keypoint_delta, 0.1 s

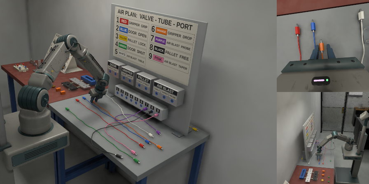R -248 820 1685, -33 87 38, 76 0 65, 25. Base. Camera 1686, 3 40 92, 100 -8 0

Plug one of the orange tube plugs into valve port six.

R500502499519500517482500484 B500500500
